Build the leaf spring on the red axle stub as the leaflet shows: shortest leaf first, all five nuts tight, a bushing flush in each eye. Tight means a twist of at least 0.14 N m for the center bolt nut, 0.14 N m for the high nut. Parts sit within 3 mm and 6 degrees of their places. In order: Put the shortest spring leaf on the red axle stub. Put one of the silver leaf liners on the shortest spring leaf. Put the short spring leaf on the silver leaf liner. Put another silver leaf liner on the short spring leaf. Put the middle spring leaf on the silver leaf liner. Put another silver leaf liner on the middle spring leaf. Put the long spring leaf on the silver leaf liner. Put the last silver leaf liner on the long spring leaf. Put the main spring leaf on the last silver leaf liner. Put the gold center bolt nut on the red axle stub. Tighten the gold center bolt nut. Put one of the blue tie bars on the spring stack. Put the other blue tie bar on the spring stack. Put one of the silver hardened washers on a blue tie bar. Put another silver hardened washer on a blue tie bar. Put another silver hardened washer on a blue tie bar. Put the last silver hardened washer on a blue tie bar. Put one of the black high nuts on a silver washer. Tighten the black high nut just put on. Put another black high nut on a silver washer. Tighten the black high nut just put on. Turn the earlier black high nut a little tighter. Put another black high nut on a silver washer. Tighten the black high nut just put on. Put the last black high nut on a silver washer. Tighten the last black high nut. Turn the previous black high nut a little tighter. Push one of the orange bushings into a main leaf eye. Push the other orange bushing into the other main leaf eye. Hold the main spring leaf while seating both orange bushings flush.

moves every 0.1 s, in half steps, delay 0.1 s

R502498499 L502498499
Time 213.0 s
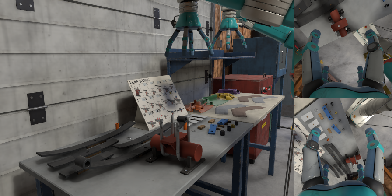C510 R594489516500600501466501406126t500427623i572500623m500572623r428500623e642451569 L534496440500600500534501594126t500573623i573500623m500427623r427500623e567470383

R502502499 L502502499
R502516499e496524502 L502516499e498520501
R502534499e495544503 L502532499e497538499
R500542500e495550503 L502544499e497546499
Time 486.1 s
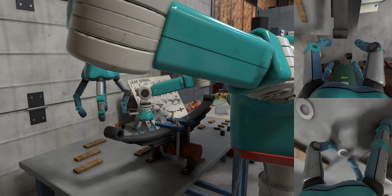C510 R495594527500600500568500574037t500475611i595500610m500525611r404500609e566524521 L472530380500600500599500512077t500545623i545500623m500455623r455500623e491490312

R503508500
R502496499
L500498500
hold
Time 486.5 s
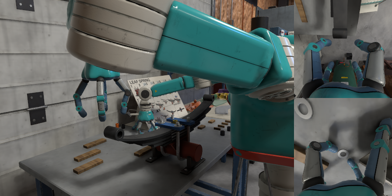C510 R495594527500600500568500574036t500475611i595500610m500525611r404500609e566525521 L472530380500600500599500512077t500545623i545500623m500455623r455500623e491490312

hold
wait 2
Rt500506500m500495500
R503498500
hold
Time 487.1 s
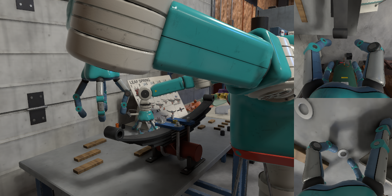C510 R495594527500600500568500574035t500476611i595500610m500524611r404500609e566525521 L472530380500600500599500512077t500545623i545500623m500455623r455500623e491490312

Rt500503500m500495500
Rt500503500
R500500500m500496500
Rt500503500m500496500
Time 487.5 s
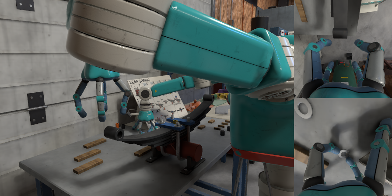C510 R496595527500600500568500574022t500482611i595500610m500518611r404500609e566525521 L472530380500600500599500512077t500545623i545500623m500455623r455500623e491490312

R502498499t500500499i501500499m500498499r501500501
Rt500502498i498500501m500495497r505500504
Ri496500503
Rt500503499i495500504m500494498r505500504
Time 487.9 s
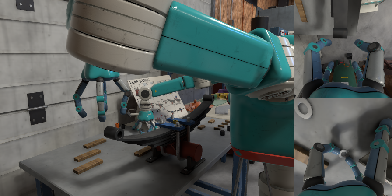C510 R496595527500600500568500574022t500482610i593500612m500517610r406500611e566525521 L472530380500600500599500512077t500545623i545500623m500455623r455500623e491490312

Ri496500503r505500504
R502500499i496500503r505500504
Rm500495497r505500504
hold
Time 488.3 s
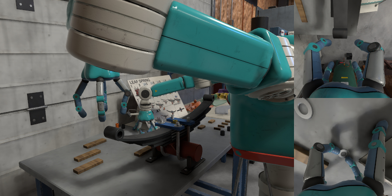C510 R495594527499600500568500574022t500482611i590500613m500517611r408500612e567525521 L472530380500600500599500512077t500545623i545500623m500455623r455500623e491490312

hold
R502492499
R502482499
R504466495499502498500i498500502r505500504
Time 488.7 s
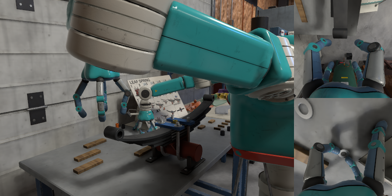C510 R495594527499600500568500574021t500482611i589500615m500517611r409500613e567524521 L472530380500600500599500512077t500545623i545500623m500455623r455500623e491490312

R506446488500506500500r505500503
R514422472500512500500
R524406456499518498500r501500501
R532406437500522500500t500504497r503500501
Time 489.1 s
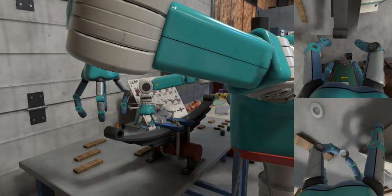C510 R497583524500600500571500570021t500482611i586500617m500517611r416500618e569519526 L472530380500600500599500512077t500545623i545500623m500455623r455500623e491490312

R540414424500522500500
R545424414499522498500i499500500r501500500
R547432408499524498500t500503498r503500501
R547436408499524498500i498500501
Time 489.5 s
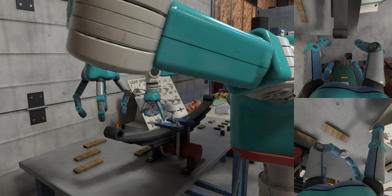C510 R505565508500600501582500558021t500482611i586500617m500517611r418500619e574510533 L472530380500600500599500512077t500545623i545500623m500455623r455500623e491490312

R549436406499522498500i496500502
R550438405497522500500i495500503
R549444404499524498500
R551460400499524498500
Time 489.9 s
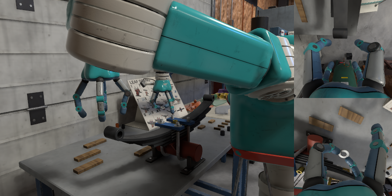C510 R516552488500600500591500543021t500482611i582500618m500517611r421500620e574503533 L472530380500600500599500512077t500545623i545500623m500455623r455500623e491490312

R553474396499522498500
R556490396499522498500
R554500400499522498500
R545504414500520500500
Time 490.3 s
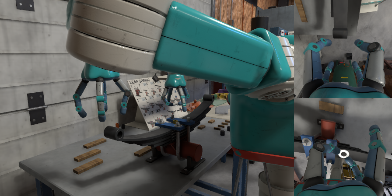C510 R528547466500600500596500526021t500482611i580500620m500517611r421500620e567500526 L472530380500600500599500512077t500545623i545500623m500455623r455500623e491490312

R536506432500516500500
R524504453499510498500
R515500473499506498500
R507498487
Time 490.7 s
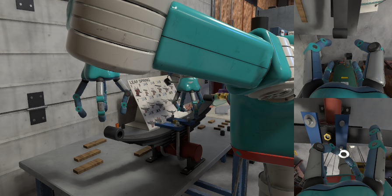C510 R536548450500600500599500515021t500482611i580500620m500517611r421500620e561500518 L472530379500600500599500512077t500545623i545500623m500455623r455500623e491490312

hold
hold
hold
hold
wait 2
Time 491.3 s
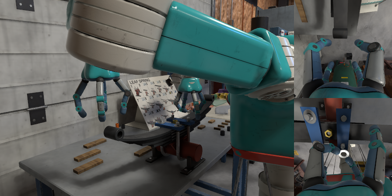C510 R537549449501600500599499513021t500482611i580500620m500517611r421500620e561500517 L472530380500600500599500512077t500545623i545500623m500455623r455500623e491490312

R497506502494500502500
R491516505487500503500
R492516503488500501500
R498512501
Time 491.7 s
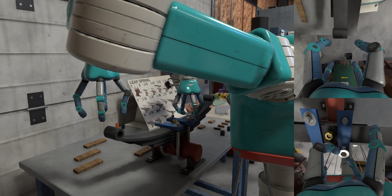C510 R535551449500600494599501513021t500482611i580500620m500517611r421500620e562503519 L472530380500600500599500512077t500545623i545500623m500455623r455500623e491490312

R502506499
R502502499
R503500498
R505500496
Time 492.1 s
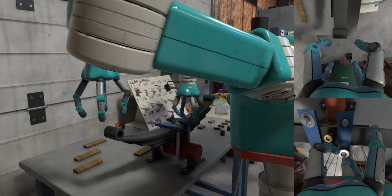C510 R535553449499600493599501513021t500482611i580500620m500517611r421500620e563505520 L472530380500600500599500512077t500545623i545500623m500455623r455500623e491490312

R506502495
R506502495
R503502498
R500502500
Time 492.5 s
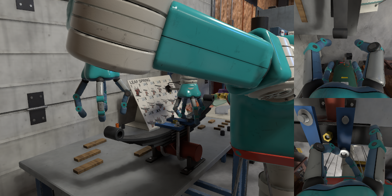C510 R536554448499600493599501513021t500482611i580500620m500517611r421500620e562506520 L472530380500600500599500512077t500545623i545500623m500455623r455500623e491490312

hold
R500500500
hold
hold
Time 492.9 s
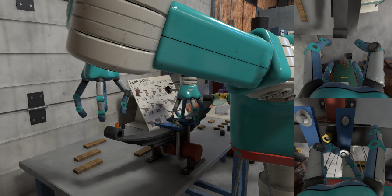C510 R536555449500600493599501513021t500482611i580500620m500517611r421500620e562506520 L472530380500600500599500512077t500545623i545500623m500455623r455500623e491490312

hold
R500498500
R500502500
R502504499
R502504499
hold
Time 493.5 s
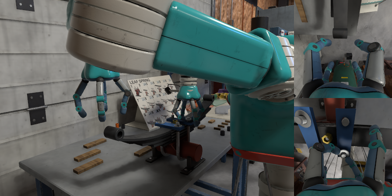C510 R536556449499600493599501513021t500482611i580500620m500517611r421500620e562507520 L472530380500600500599500512077t500545623i545500623m500455623r455500623e491490312

hold
R503500500t500502499m500496498
Rt500501500m500499500
Rt500499500i499500500m500501500
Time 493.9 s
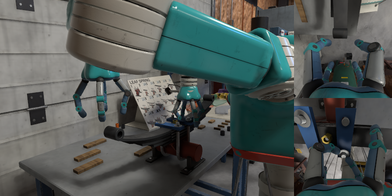C510 R536556449499600494599502514021t500482611i581500619m500517611r421500620e562507520 L472530380500600500599500512077t500545623i545500623m500455623r455500623e491490312

Rt500498500i499500500m500502500
Rt500496500i500500501m500504500
Rt500496500i499500501m500505500
Ri499500500
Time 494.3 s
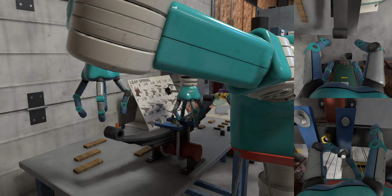C510 R536556449499600494599502514027t500479611i582500619m500519611r421500620e562507520 L472530379500600500599500512077t500545623i545500623m500455623r455500623e491490312

Ri499500500m500502500
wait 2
R501496502
R501476504
R498456514
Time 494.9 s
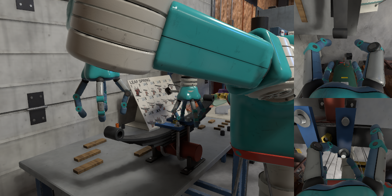C510 R536556449499600494599502514031t500477611i581500619m500522611r421500620e562507520 L472530379500600500599500512077t500545623i545500623m500455623r455500623e491490312

R490454553500502500500i505500497m500501500r494500497
R484464593i510500494r491500495
R480474614502502499500i511500493r490500494
R478476621503504500500i510500493r491500494
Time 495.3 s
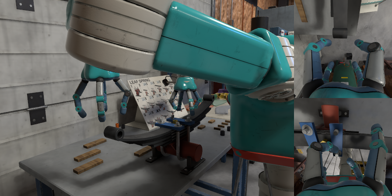C510 R533548464500600493599501512032t500477611i588500615m500523611r415500617e572502531 L472530380500600500599500512077t500545623i545500623m500455623r455500623e491490312

R478478618503504500500r492500494
R478478618504502499500i504500497r493500495
R479478620504502499500i503500497
R478478618503502500500
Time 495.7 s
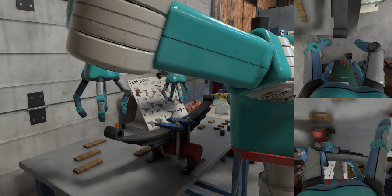C510 R527543490500600495599501510032t500477611i594500610m500523611r405500610e584500540 L472530380500600500599500512077t500545623i545500623m500455623r455500623e491490312

R478478618503502500500
R479478620503504500500
R478478618506504501500
R478478618
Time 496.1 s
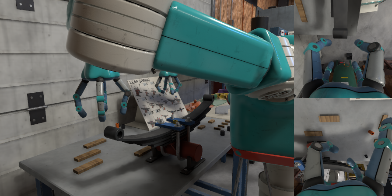C510 R522539517500600497600500508032t500477611i596500609m500523611r404500609e590498543 L472530380500600500599500512077t500545623i545500623m500455623r455500623e491490312

R478476618503502500500
R481478616503502500500
R483480602504502499500
R484484583504502499500
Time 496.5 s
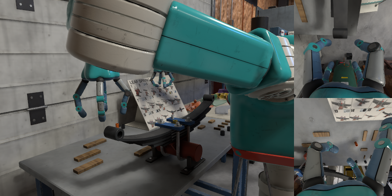C510 R517535543500600498600500506032t500477611i596500608m500523611r404500609e588495542 L472530380500600500599500512077t500545623i545500623m500455623r455500623e491490311

R488488557
R494490535
R498494514
hold
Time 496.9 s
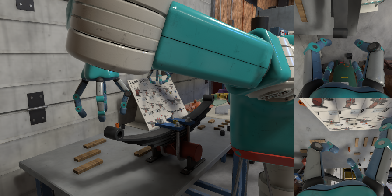C510 R515533554501600499600499505032t500477611i596500608m500523611r404500609e584494540 L472530380500600500599500512077t500545623i545500623m500455623r455500623e491490311

hold
B500500501
B499500509
B496500524
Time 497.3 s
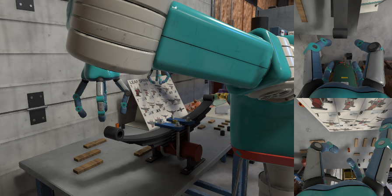C510 R515533554500600500600500506032t500477611i596500608m500523611r404500609e584494540 L472530380500600500599500512077t500545623i545500623m500455623r455500623e491490312

R502494496 B494500540
L505496494 B492501552
R499498498 B491503561
R497500499 B490505569
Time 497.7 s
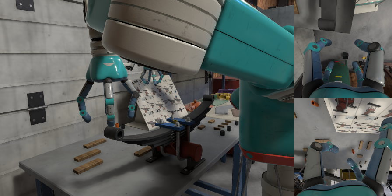C510 R503532545500600500599500516032t500477611i596500608m500523611r404500609e574494537 L479530366500600500597500522077t500545623i545500623m500455623r455500623e505490301

B490506571
B491509569
L502498499 B493511562
B495513550
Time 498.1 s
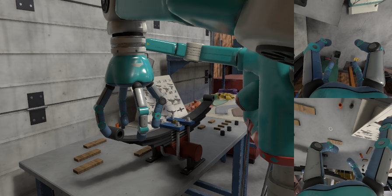C510 R485533525500600500595500533032t500477611i596500608m500523611r404500609e556494531 L493530346500600500592500539077t500545623i545500623m500455623r455500623e530490286

L500496500 B498515534
hold
R501498502 L498498501
R504496505 L499498504
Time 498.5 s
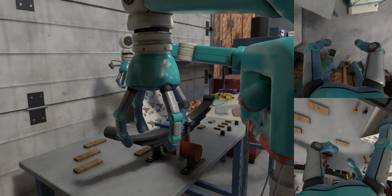C510 R477533514501600500591500541032t500477611i596500608m500523611r404500609e547494526 L501530336500600500588500547077t500545623i545500623m500455623r455500623e544490280

R507494502 L504496501
L504496499
hold
hold
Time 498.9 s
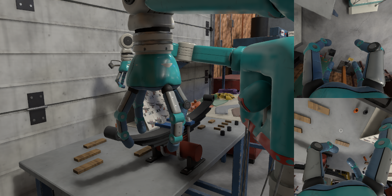C510 R477533514500600500591500542032t500477611i596500608m500523611r404500609e547494526 L501530336500600500588500548077t500545623i545500623m500455623r455500623e544490280

hold
hold
hold
R502518499t500497500m500502500 B500500500
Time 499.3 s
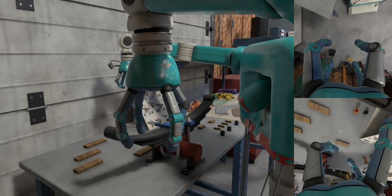C510 R477533514500600500591500542032t500477611i596500608m500523611r404500609e547494526 L501530336501600500588500548077t500545623i545500623m500455623r455500623e544490280

R501542498
R503568495t500498500
R499592496
R496608495
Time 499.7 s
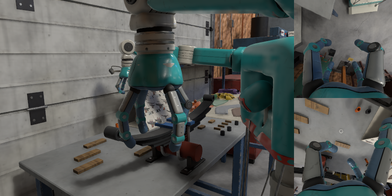C510 R477542514500600500591500542036t500475611i596500608m500525611r404500609e547498527 L502530336500600500588500548077t500545623i545500623m500455623r455500623e544490280

R501608496
R503604495
R500600494
R498588494501498502500 L500498500
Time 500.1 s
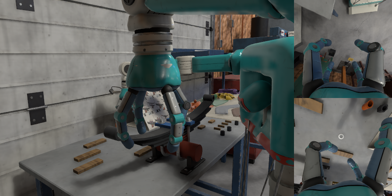C510 R476569513501600500591499542037t500475611i596500608m500525611r404500609e546513526 L501530336500600500588500548077t500545623i545500623m500455623r455500623e544490280

R499570498
R502544499
R501524498
R501510498
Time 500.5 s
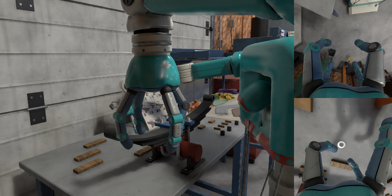C510 R475583512500600500590500543037t500475611i596500608m500525611r404500609e546519525 L501530336501600500588500548077t500545623i545500623m500455623r455500623e544490280

hold
hold
hold
R500496500 L504496499
